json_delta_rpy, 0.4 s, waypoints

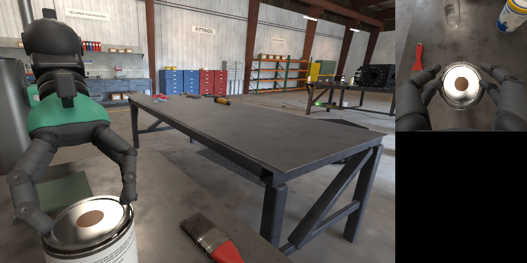R 40 -972 146, 2 -61 -79, -100 -3 0, 74, tips 18 -45 146, 18 44 146, -18 45 146, -18 -45 146. Camera 32 -1221 307, 53 79 -29, 83 -55 1

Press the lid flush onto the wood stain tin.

{"arm": {"position": {"x": -0.6, "y": 14.4, "z": 20.4}, "rotation": {"roll": -7.6, "pitch": -0.2, "yaw": 0.0}, "grip": 0.68, "thumb": {"thumb_x": 0.0, "thumb_y": -8.0, "thumb_z": 0.1}, "index": {"index_x": 0.0, "index_y": 8.7, "index_z": 0.1}, "middle": {"middle_x": 0.0, "middle_y": 10.4, "middle_z": 1.0}, "ring": {"ring_x": 0.0, "ring_y": -8.1, "ring_z": 1.0}}}
